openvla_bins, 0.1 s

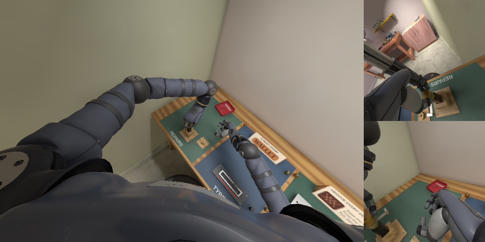R 196 42 688, -63 3 77, 50 -75 44, 11, tips 18 28 106, 17 65 108, 7 43 74, -10 41 66, -21 39 59. L 41 10 678, 0 50 86, 66 -65 38, 17, tips 16 -28 124, 24 -59 125, 6 -61 126, -10 -43 56, -22 -41 51. Base. Head 12 60. Camera 735, 0 -50 -86

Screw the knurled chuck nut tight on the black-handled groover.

128 128 128 128 128 128 30 128 128 128 128 128 128 128 128 128 128 128 128 128 128 128 128 128 128 128 124 121 47 128 131 128 129 126 128 128 126 128 128 128 128 128 128 128 128 128 128 128 128
